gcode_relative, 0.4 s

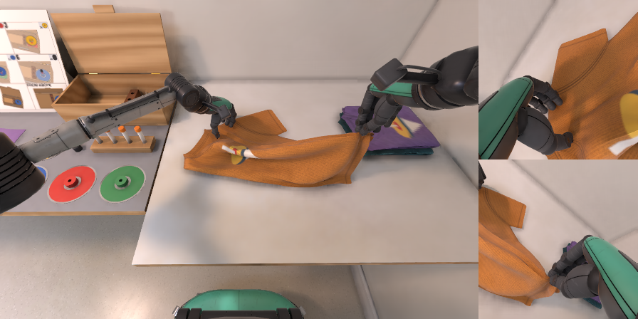R 445 -258 183, 0 -1 -100, 100 0 0, 0, tips 15 44 124, 22 51 126, 4 50 126, -12 47 122, -28 49 110. L 613 48 21, 2 -1 -100, -81 59 -2, 46, tips 15 -17 125, 21 -77 125, 4 -77 125, -13 -78 122, -28 -80 109. Base. Head 0 45. Camera 139 0 478, 61 0 -79, 0 -100 0

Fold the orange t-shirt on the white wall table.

T2 G91 G1 X0.8 Y-0.6 Z-5.1 A0.0 B0.0 C0.0 S45.8
